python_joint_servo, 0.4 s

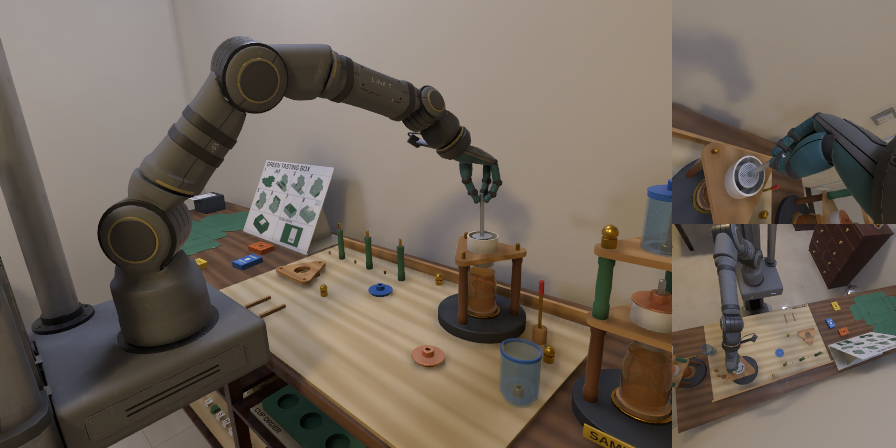R joints 37 34 27 79 -41 32 36, 622 -193 281, 9 -5 -100, 88 -47 10, 1, tips 13 32 104, 18 44 105, 3 46 105. Torso joints 569. Base. Camera -94 -618 492, 60 74 -30, 76 -65 -8
arm.servo_j([0.642, 0.600, 0.471, 1.372, -0.713, 0.562, 0.628])
arm.gripper.move(0.001)
arm.move_thumb(0.013, 0.032, 0.104)
arm.move_index(0.018, 0.044, 0.105)
arm.move_middle(0.003, 0.046, 0.105)
torso.move(0.569)
base.move(0.000, 0.000, 0.000)

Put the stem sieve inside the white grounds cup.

arm.servo_j([0.630, 0.607, 0.449, 1.393, -0.730, 0.532, 0.653])
arm.gripper.move(0.000)
arm.move_thumb(0.013, 0.035, 0.103)
arm.move_index(0.018, 0.043, 0.105)
arm.move_middle(0.004, 0.045, 0.104)
